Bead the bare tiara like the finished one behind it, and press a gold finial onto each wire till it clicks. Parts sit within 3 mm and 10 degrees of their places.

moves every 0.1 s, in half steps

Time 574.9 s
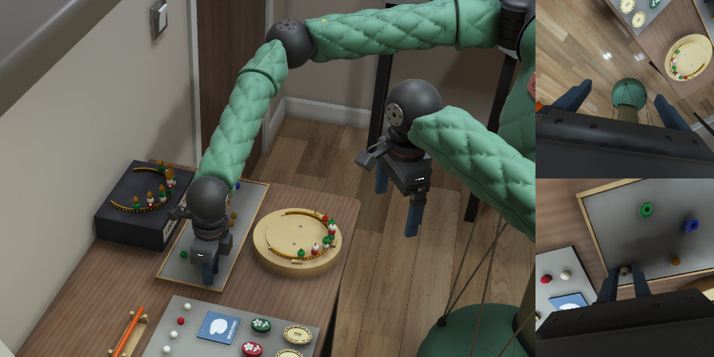C538 R477783524500600500527500596025e521703641 L561709492500600500469500595110e644669399

hold
R503498503500498500494
hold
hold
hold
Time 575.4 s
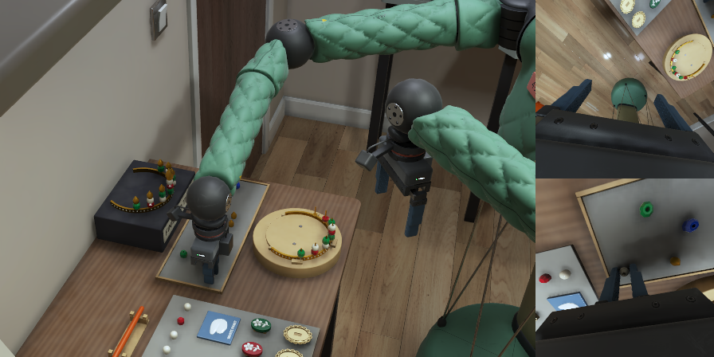C538 R477784524500600500526500597019e521703641 L561709492500600500469500595110e644669399

R502496501499502502494
hold
R501496503500500500495
hold
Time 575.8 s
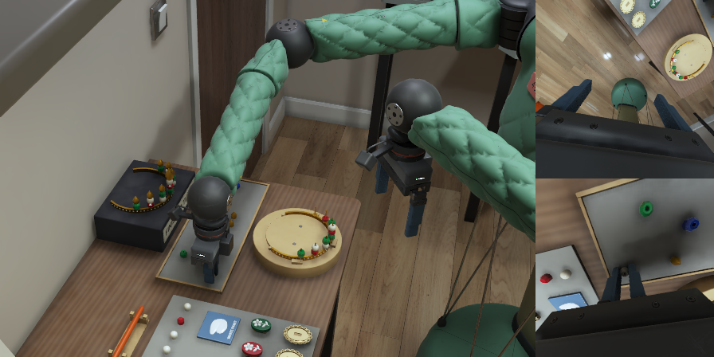C538 R477784524500600500527500596015e521703641 L561709492500600500469500595110e644669399

R505494504500500500495
R517482511500502500500
R534468522500506500500
R555456535498510499500
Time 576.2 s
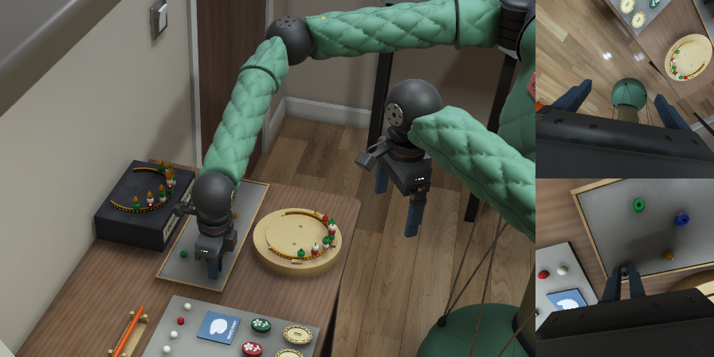C538 R479782525500600501527500596014e521702644 L561709492500600500469500595110e644669399

R574452547498514499500
R584450554500514500500
R588454555501516498500
R587458553501516498500e506486554
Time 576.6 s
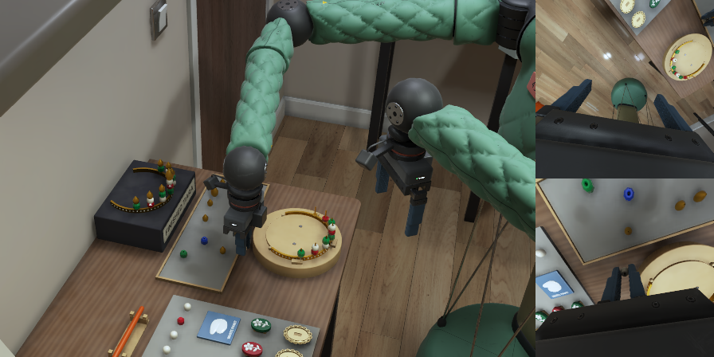C538 R496772535499600500537500593014e521697658 L561708492500600500469500595110e644669399

R588460553501516498500e507484552
R590462554501516498500e509486553
R590468556501516498500e510492554
R591472557501516498500
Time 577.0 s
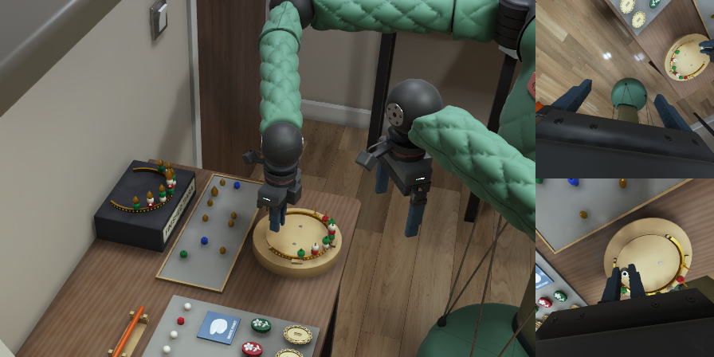C538 R514764546499600500548500588014e523693672 L561709492500600500469500595110e644669399

R591476557501516498500
R592482555501516498500
R590490556501516498500
R576500546500514500500
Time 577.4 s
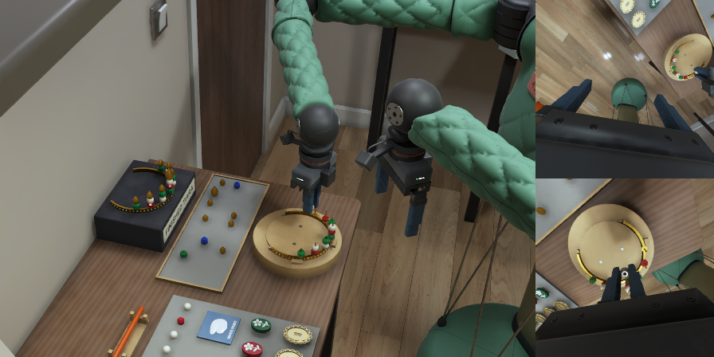C538 R532761557500600500557500582014e526693682 L561709492500600500469500595110e644669399

R557506536500510500500e509508525
R529504518e503504508
R512500507e500502500
hold
